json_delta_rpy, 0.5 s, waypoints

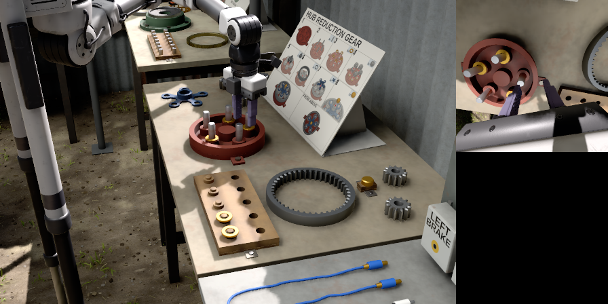R 601 -197 108, 1 0 -100, 16 -99 0, 44. Base. Camera -37 -1267 726, 42 76 -50, 87 -49 -1

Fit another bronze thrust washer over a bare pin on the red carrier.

{"arm": {"position": {"x": -82.5, "y": -104.4, "z": -0.2}, "rotation": {"roll": -0.2, "pitch": 0.4, "yaw": 7.9}, "grip": 0.46}, "base": {"forward": -0.1, "left": 0.1, "turn_left": 0.0}}
